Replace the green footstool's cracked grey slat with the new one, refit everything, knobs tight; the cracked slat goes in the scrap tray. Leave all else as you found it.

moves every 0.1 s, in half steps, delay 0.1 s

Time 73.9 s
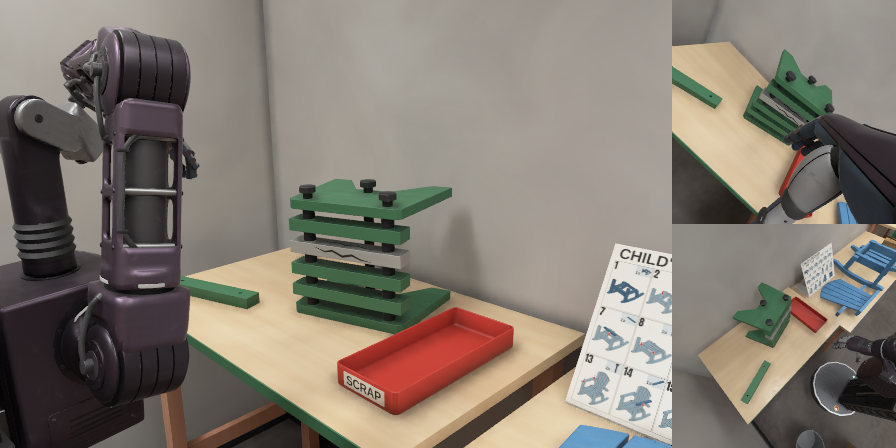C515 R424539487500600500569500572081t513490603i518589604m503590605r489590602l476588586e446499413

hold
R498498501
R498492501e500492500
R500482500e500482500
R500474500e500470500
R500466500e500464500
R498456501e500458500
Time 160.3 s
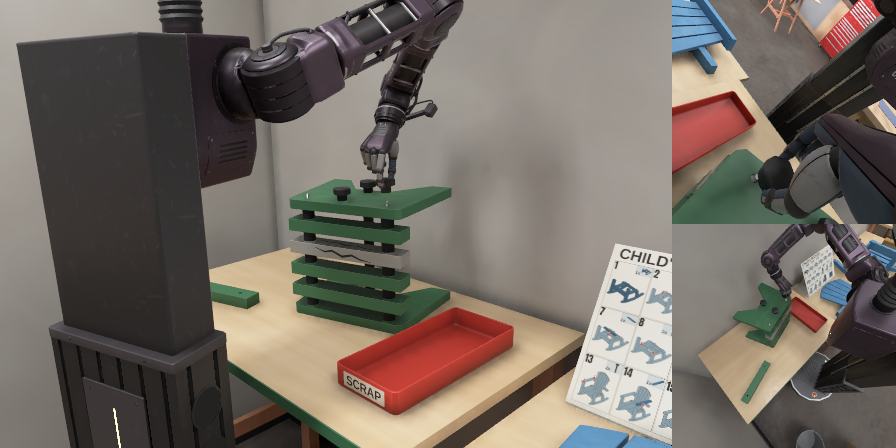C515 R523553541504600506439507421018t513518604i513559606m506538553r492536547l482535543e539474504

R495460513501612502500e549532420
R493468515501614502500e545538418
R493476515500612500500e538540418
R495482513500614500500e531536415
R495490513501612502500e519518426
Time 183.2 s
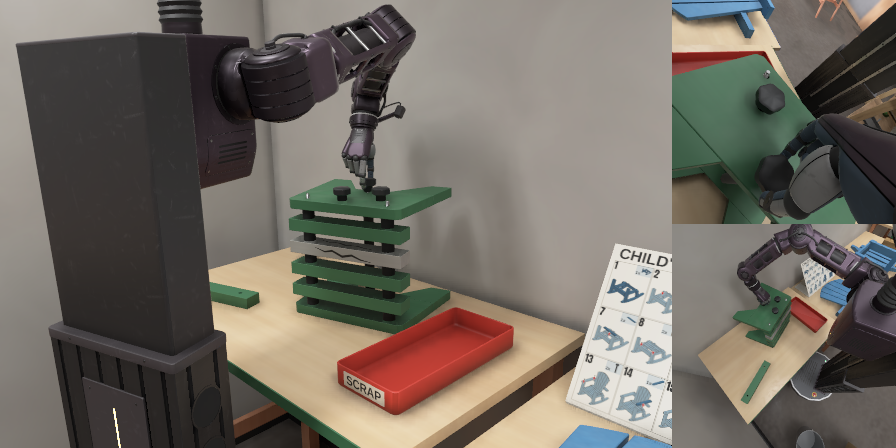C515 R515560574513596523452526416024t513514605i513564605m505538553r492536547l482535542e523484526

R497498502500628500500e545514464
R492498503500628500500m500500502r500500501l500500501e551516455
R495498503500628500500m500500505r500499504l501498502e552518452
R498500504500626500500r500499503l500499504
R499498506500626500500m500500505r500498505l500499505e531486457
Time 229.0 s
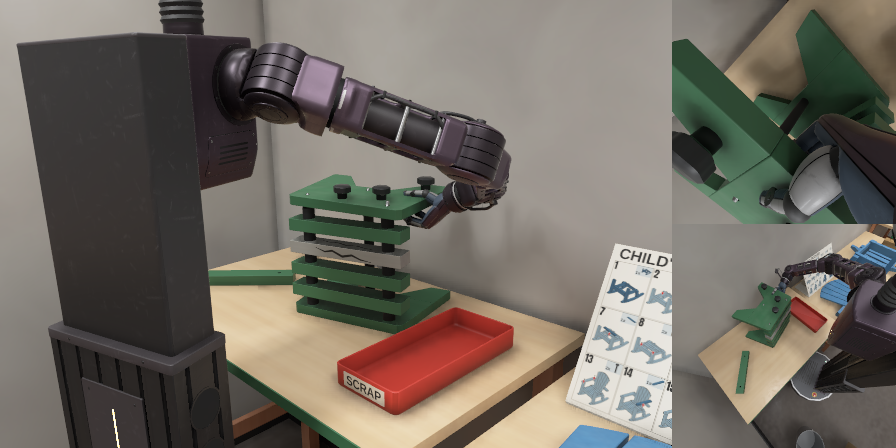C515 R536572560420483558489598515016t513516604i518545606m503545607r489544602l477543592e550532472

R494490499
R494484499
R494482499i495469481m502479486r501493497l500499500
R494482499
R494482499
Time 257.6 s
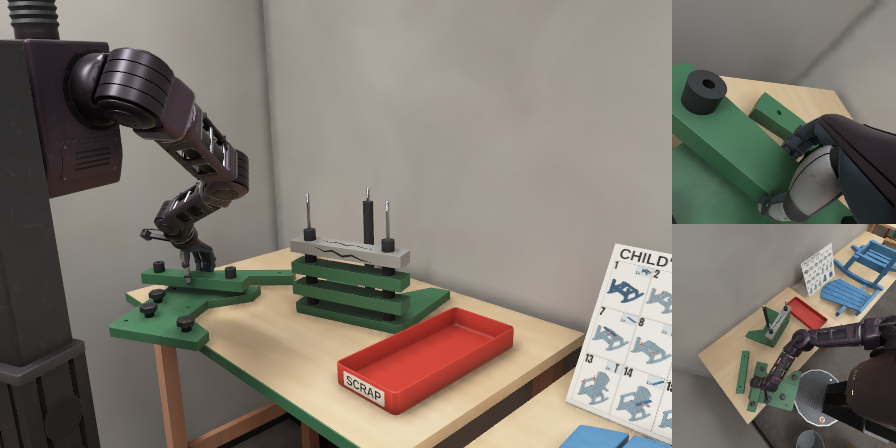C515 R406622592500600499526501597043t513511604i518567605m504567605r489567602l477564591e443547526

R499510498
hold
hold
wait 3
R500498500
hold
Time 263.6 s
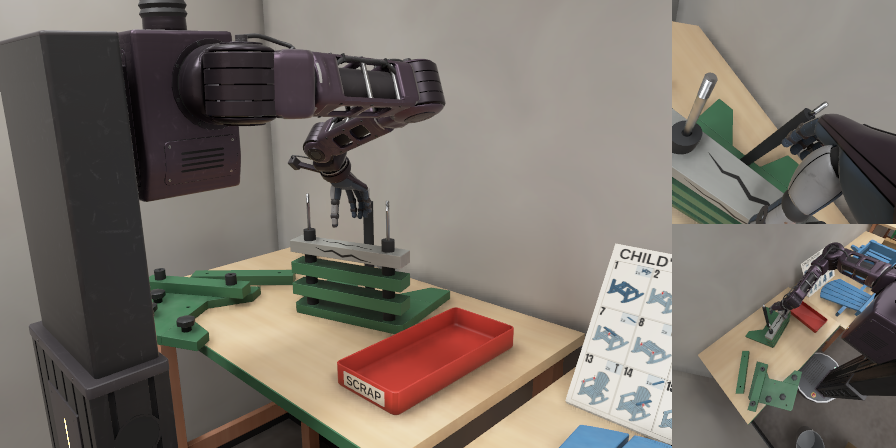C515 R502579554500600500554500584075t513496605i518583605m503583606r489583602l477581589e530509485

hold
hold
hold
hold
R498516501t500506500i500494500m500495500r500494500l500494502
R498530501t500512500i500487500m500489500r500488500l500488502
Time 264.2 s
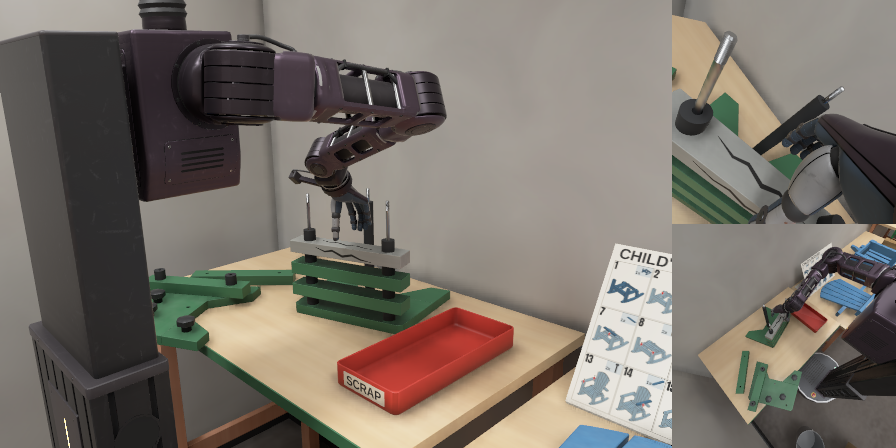C515 R502584553500600501553500585075t513496605i518583605m503583606r489583602l477581589e530513484

R500538500t500511500i500488500m500489500r500488500l500487501
R500536500t500510500i500488500m500488500r500488500l499491500
R497532499t500510500i500495500m500489500r500493500l499497500
R497524499t500504500i500495500m500495500r500495500
R497514499t500500499i500499500m500500499r501500500l500498500
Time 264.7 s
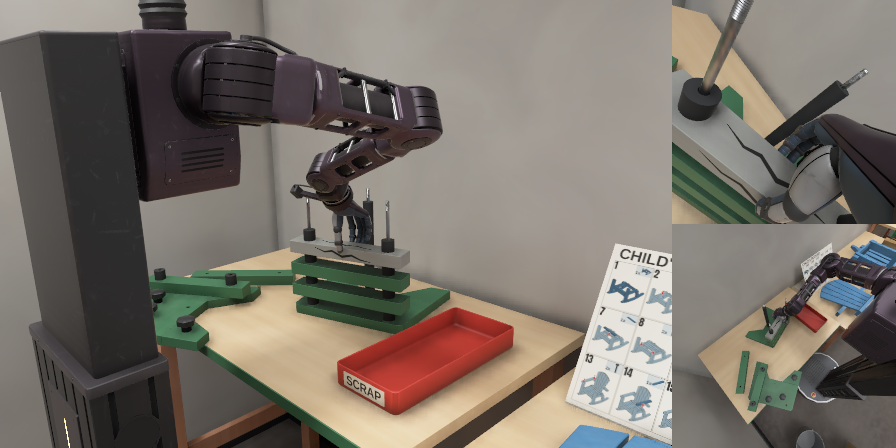C515 R503592553500600501553500585045t513509605i518567605m503567606r489567602l477565592e529519484

Rt501506499i500496499m500498499r500499500
Rt501514498i500493499m500497499l500501500
Rt501517498i500492499m500496499r500498500l501500500
hold
Rt501517498i500490499m501494499l500499500
hold
R499496498r500497500
R497486499498496501500
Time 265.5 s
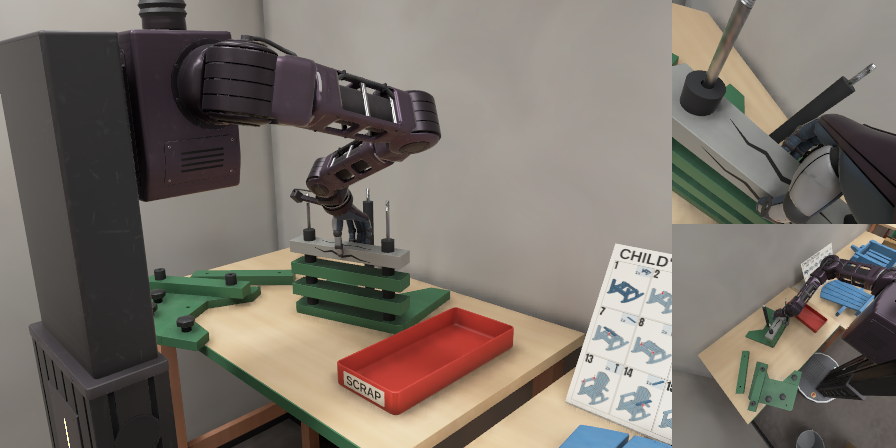C515 R503594553500600501553499585043t513510604i518566605m504566605r489567602l477566592e528520484

R498472501
R497456499e507466503
R499448498
R497442499
R497438499
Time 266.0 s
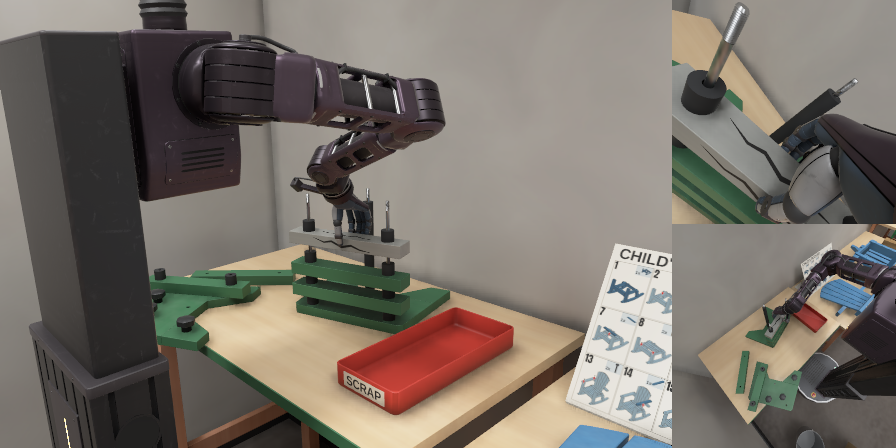C515 R503587553500600500551500586043t513510604i518566605m504566605r489566603l477566592e530515484

R497436499
R497438499e504458499
R497442499e503454501
R497454499e503468498
R497474499e502482499
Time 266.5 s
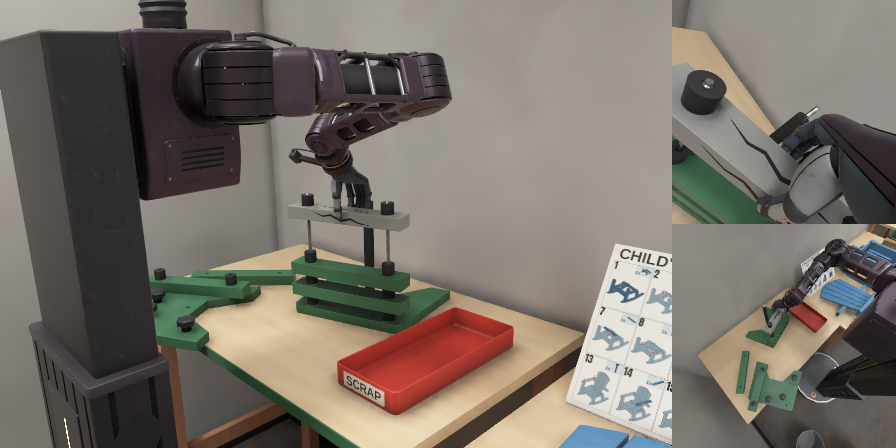C515 R503572553500600500551500586043t513510604i518566605m504566605r489566603l477566592e532505483

Re500494500
hold
hold
hold
R498488501
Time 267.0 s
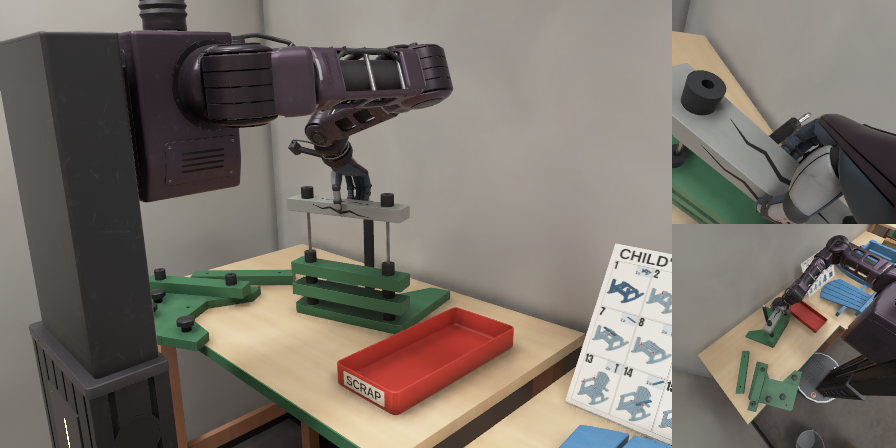C515 R503569553500600500551500586043t513510604i518566605m504566605r489566603l477566592e532503483

R498478501
R498466501
R496458501
R497452499
R497456499
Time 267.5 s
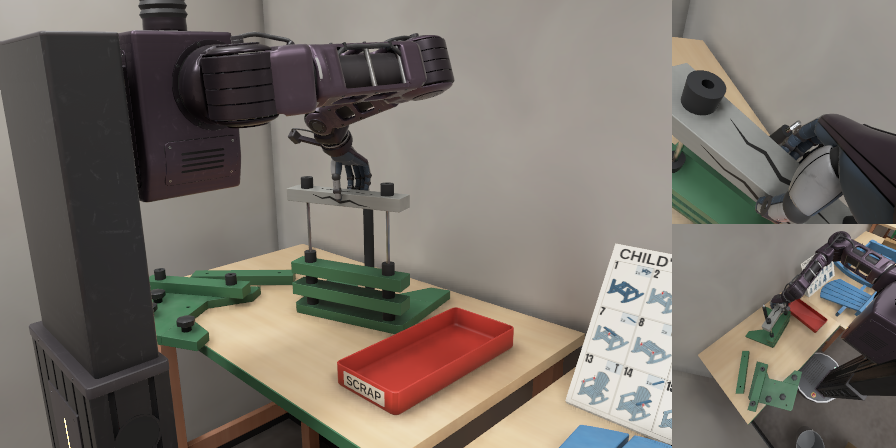C515 R503562553500600500551500586043t513510604i518566605m504566605r489566603l477566592e532499482

R497470499
hold
hold
hold
R503480491502490499500
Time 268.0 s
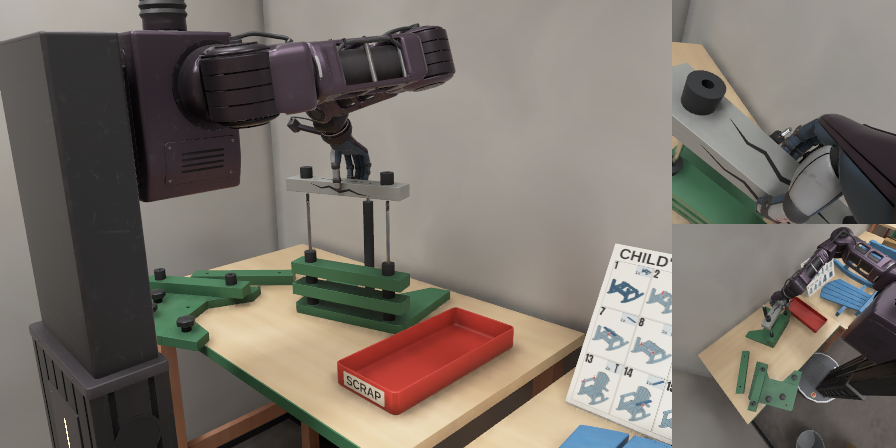C515 R503557553500600500551500586043t513510604i518566605m504566605r489566603l477566592e532496482

R510464479502480499500e518470466
R520462459500472500500t499517498m500495500r501497499
R531476442498470501500
R540492428500468500500
R545506420500464500500
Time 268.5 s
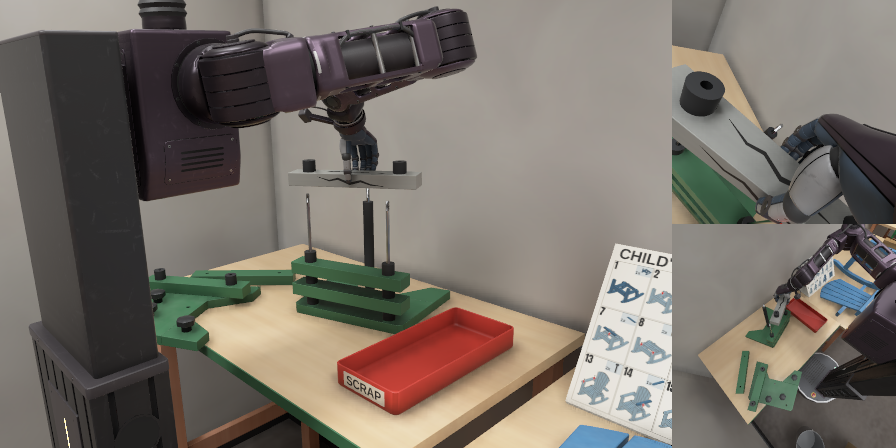C515 R508551544500600500533500594043t513510605i518566605m504566606r490566602l477566592e538491471

R545528418500460500500e531510391
R545548418500458500500e521516398
R541568425499458498500
R535582434499458498500
R531592442498458501500
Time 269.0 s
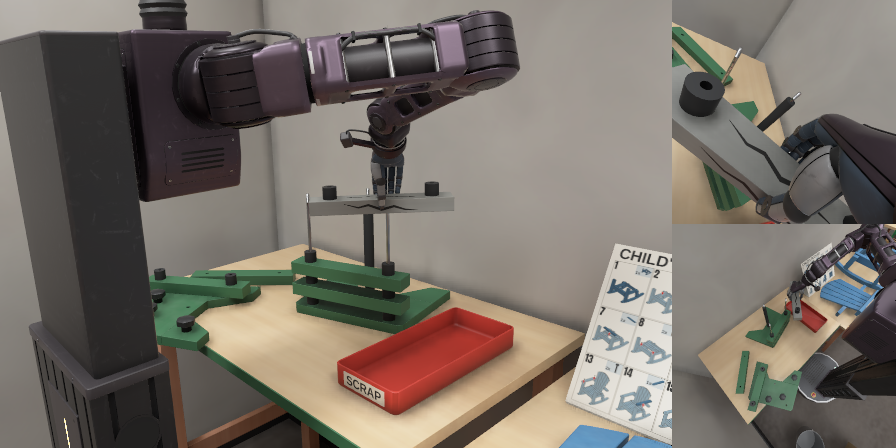C515 R520563524500600501498500600043t513510605i518566605m504566606r490566602l477566592e546495445

R530596445498458501500
R531596447499460498500e500542476
R530594448501460497500e499560474
R528592446502460499500
R528588449502460499500
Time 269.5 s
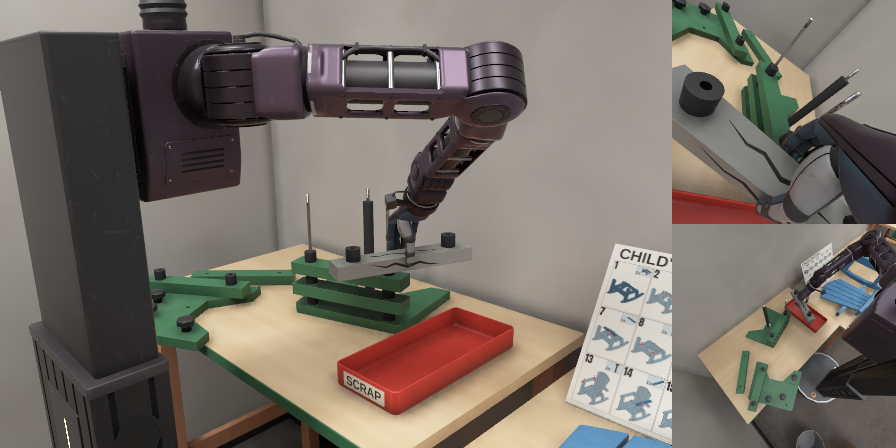C515 R529588510500600500464500593043t513510605i518566605m504566606r490566602l477566592e546505436

R525582451500464500500
R521574456500466500500
R518562463501470497500
R517556469501474497500
R512548479499482498500
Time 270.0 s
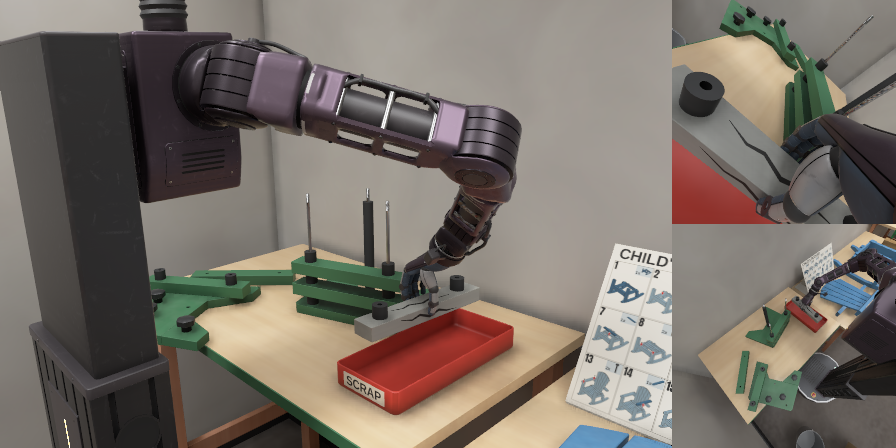C515 R535608499500600500438500579043t513510605i518565605m504566606r490566602l477566592e543524430

R507542485500490500500
R501524494
R499506498501498497500
hold
hold
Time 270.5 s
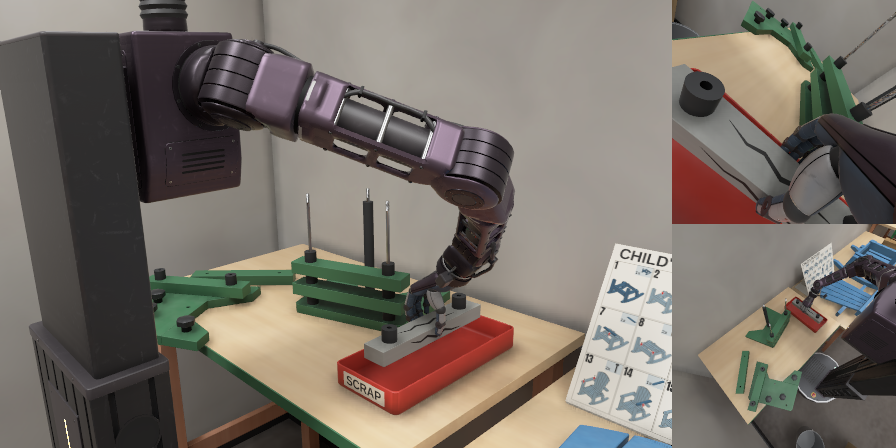C515 R537615497500600500433500574043t513510605i518565605m504566606r490566602l477566592e541531431

R497498499500500500500
hold
hold
R497514502e497506509
R497532502500502500500e493520517
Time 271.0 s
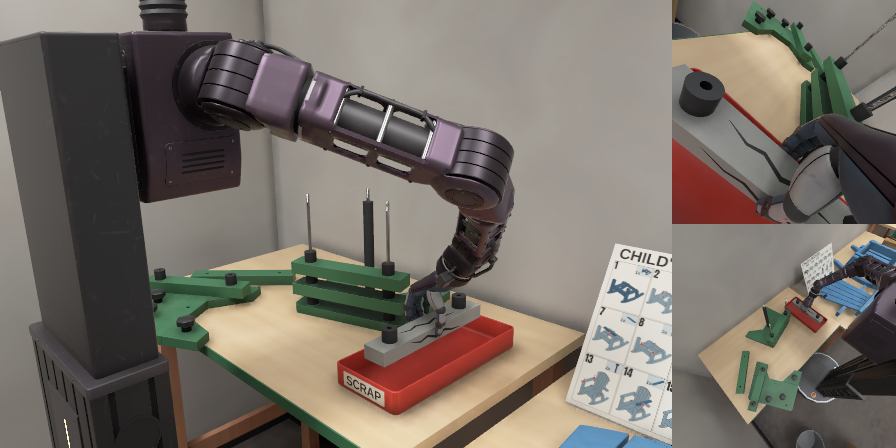C515 R537615497500600500433500574043t513510605i518565605m504566606r490566602l477566592e541531431

R498546501e488530518
R497546499t501518498m500495499r499498500
R497540499
R498532501
R498524501
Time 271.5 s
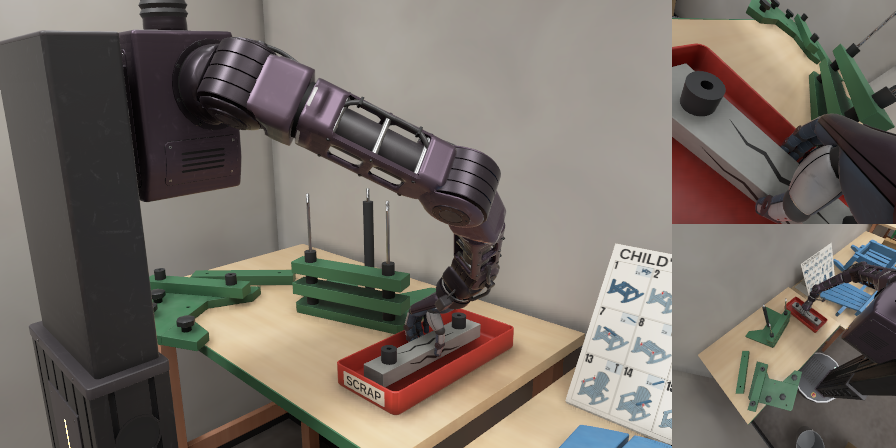C515 R537626497500600500434500575043t513510605i518566605m503566606r489566602l477566592e538537435

R498516501
R497508499
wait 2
Rt500514498i500493499m500496499
R498496501t500505500i500498500m500499500r500499500
R498494501t500499500i500501500m500501500r500501500l500501500
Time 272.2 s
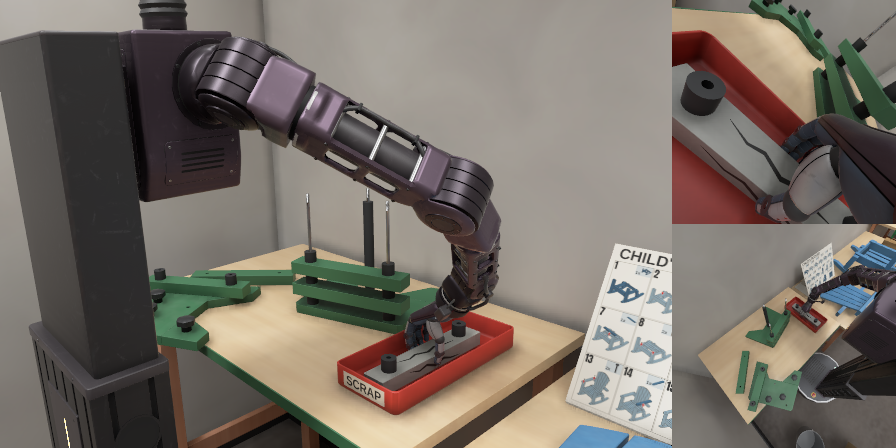C515 R537630497500600500434500575043t513510605i518566605m503566606r489566602l477565592e536541437

R498488501t500497500i500503500m500503500r500503500l500504500
R497458499t500495500i500505500m500505500r500506500
R497424499t500485499i500516500m500516499r500515500l500516497
R497396499t499488500i500514500r500514500e531422464
R498380501t499493499m500509499e529414465
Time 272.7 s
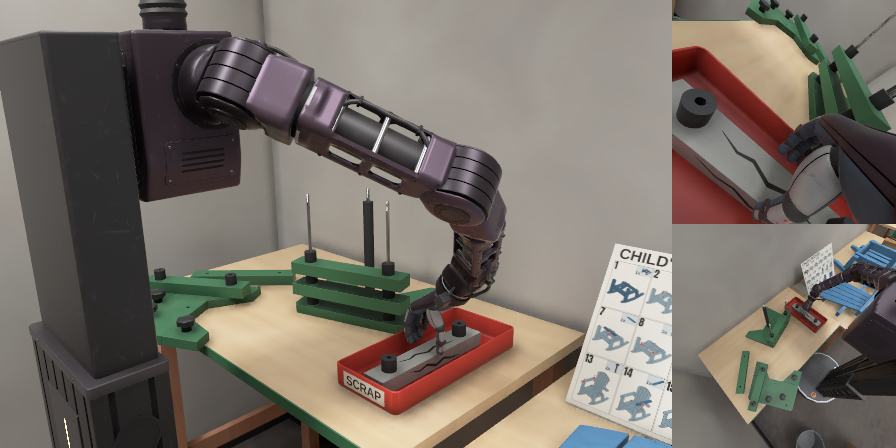C515 R537622497500600500434500575059t513502605i518574606m503574606r489574603l477573592e539535433

R498370501e523414462
R497366499t500501500e515420463
R497366499
R497364499
R498368501
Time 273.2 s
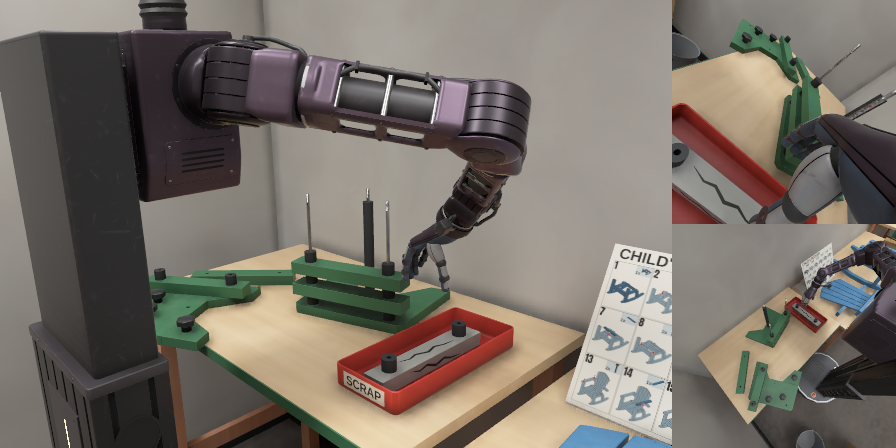C515 R537589497500600500434500575074t513496604i518583606m503582605r489583602l477581589e544514424

R498372501e498446477
R497386502e499450481
R497406502e496460488
R498442501
R498478501
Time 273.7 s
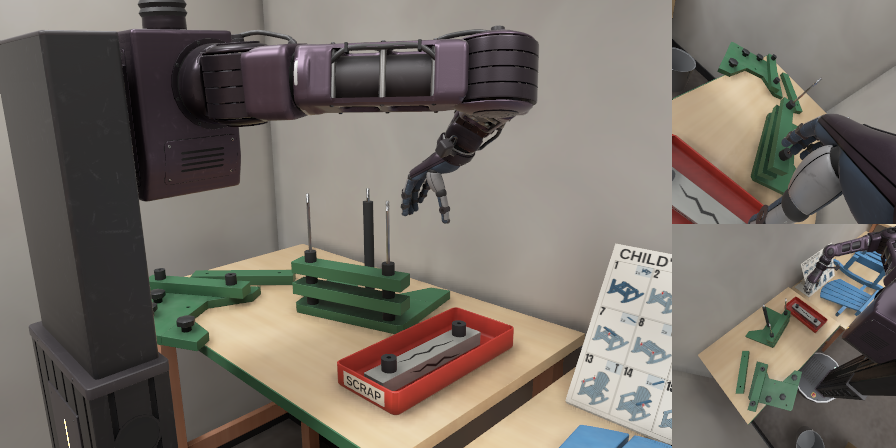C515 R537559497500600500434500575074t513496605i518583606m503582605r489583602l477581589e544501418

hold
hold
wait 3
R497500502
hold
hold
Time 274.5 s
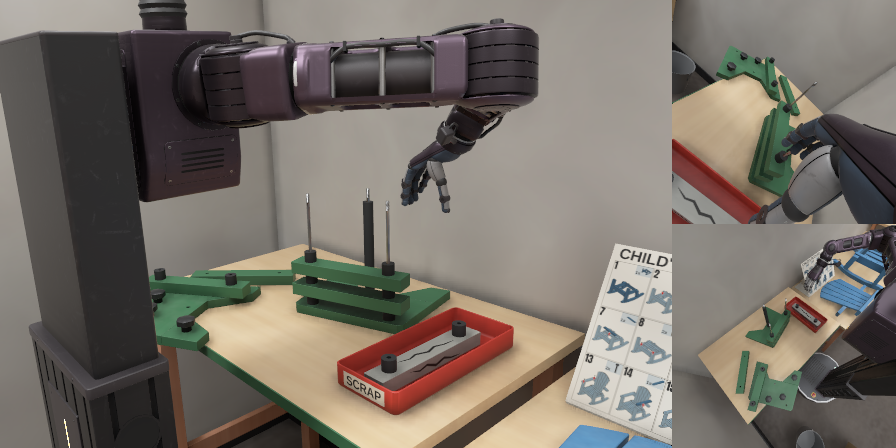C515 R537557497500600500434500575074t513496605i518583606m503582605r489583602l477581589e544500418

hold
B500503501
B501512506
B502525512
B504538518
B504549523
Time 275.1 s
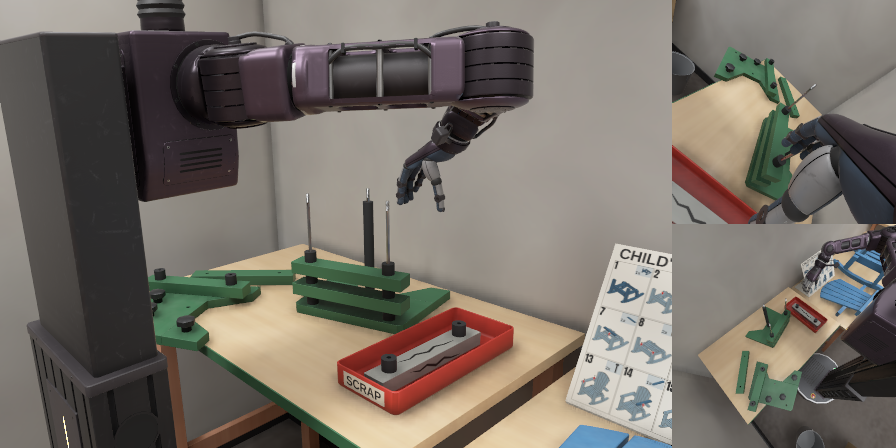C515 R534557502500600501433499574074t513496605i518583606m503582605r489583602l477581589e541500424

B505556527
B505562529
B505565531
B505564531
B505561529
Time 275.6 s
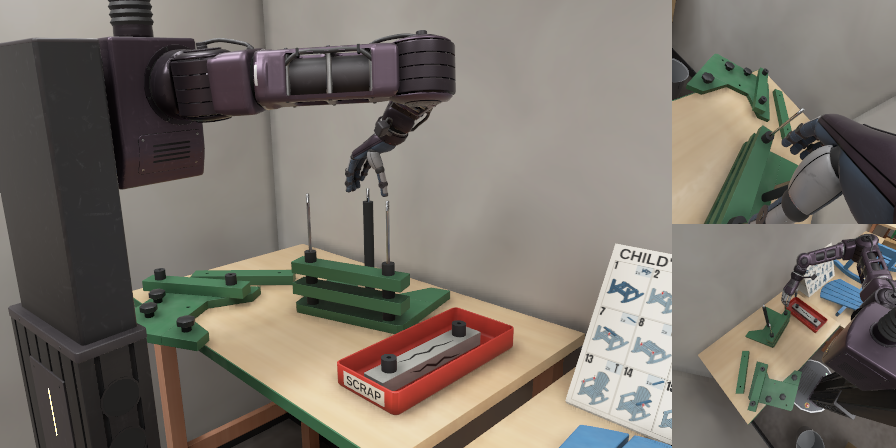C515 R510557537500600500426500567074t513496605i518583606m503582605r489583602l477581589e526500459

B504554526
B503545522
B503534517
B503523510
hold
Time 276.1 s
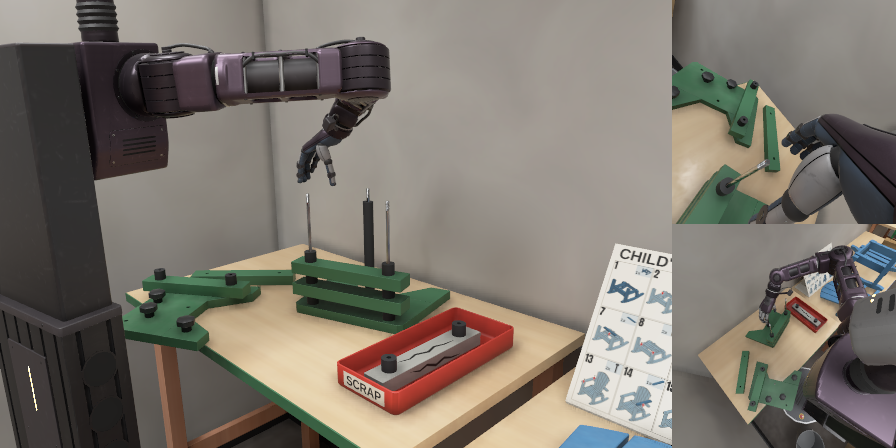C515 R485557565500600500420500560074t513496605i518583606m503582605r489583602l477581589e509500488

hold
hold
hold
hold
hold
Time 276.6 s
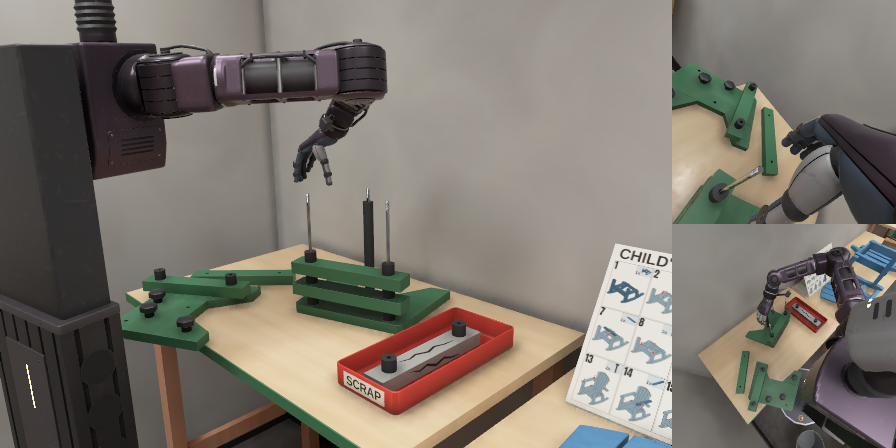C515 R485557566500600500420500559074t513496605i518583606m503582605r489583602l477581589e507500491

hold
hold
hold
R472498527500510500500
R444500553500520500500
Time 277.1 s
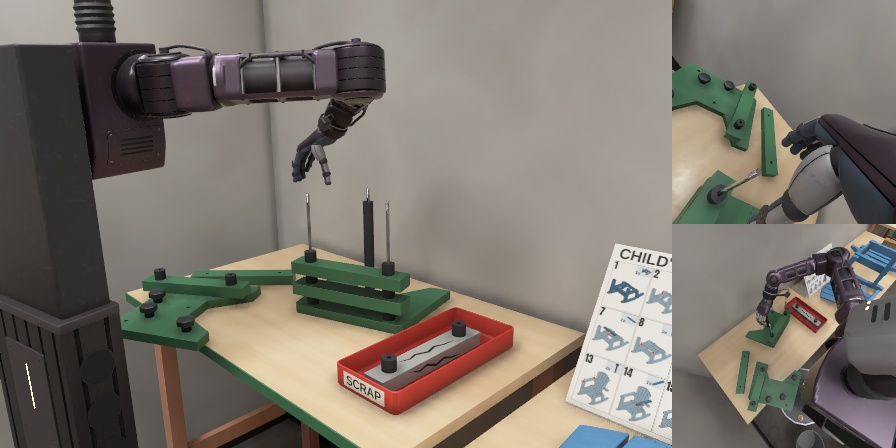C515 R484557567500600500419500559074t513496605i518583606m503582605r489583602l477581589e507500491

R424504577500528500500
R416512585500534500500e493478588
R412530588502538499500
R417552584502542499500
R423576575502540499500
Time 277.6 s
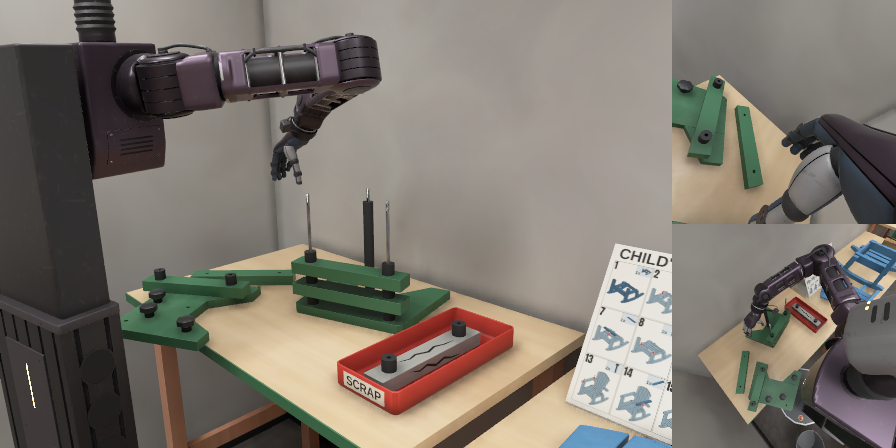C515 R467560585500600499436501577074t513496605i518583605m503582605r489583602l477581589e506496509

R432592567501540502500
R439602559503538501500
R444606556502538499500
R444610556502540499500
R444610556502540499500
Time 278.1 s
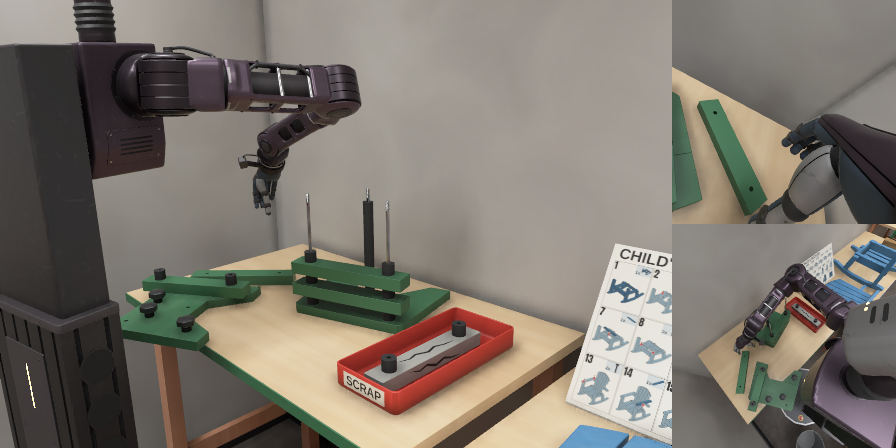C515 R450583601500600499466501594074t513496605i518583605m503582605r489583602l477581589e497512532

R444610556502538499500
R447606554502536499500
R453598547502534499500
R460586540501530497500e414570530
R470574531501522497500e427550524
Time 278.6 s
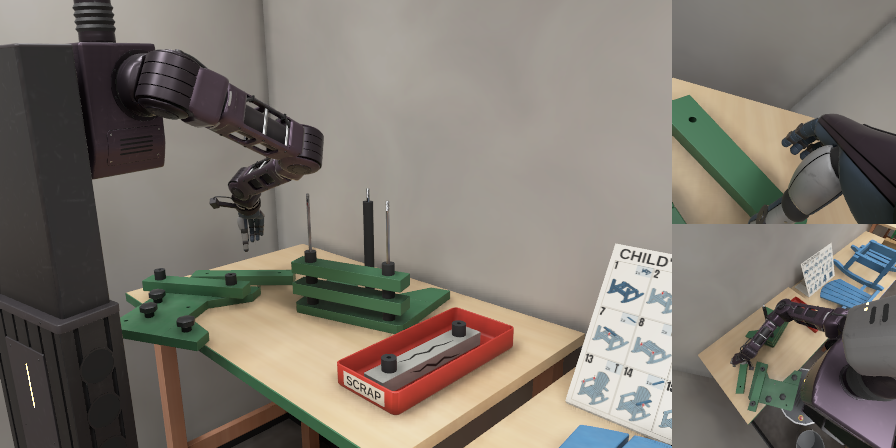C515 R437609615499600499497500600074t513496605i518583605m503582605r489583602l477581589e478539543

R480560521501516497500e440538515
R491536508e466524504
R497514502e488510501
R499502498502500499500e500502500
hold
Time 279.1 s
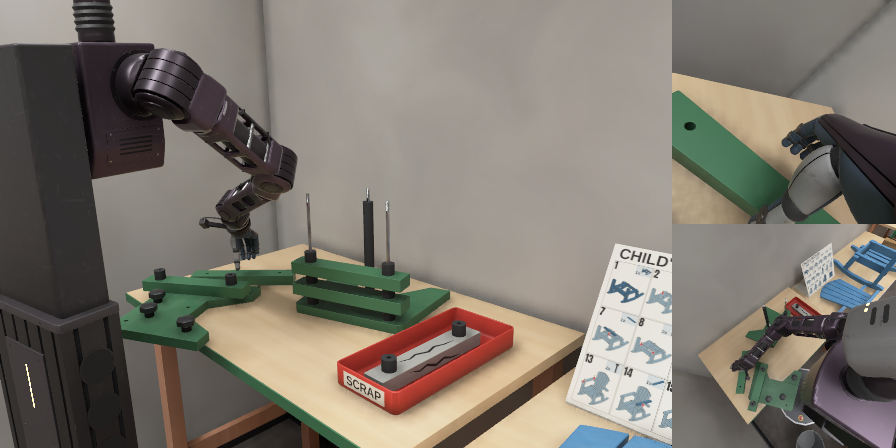C515 R432621620500600500509501600074t513496605i518583605m503582605r489583602l477581589e465548547

R500500500
hold
hold
R500516500t500511500i500489500m500488500r500489500l500490503
R502530499l500489503
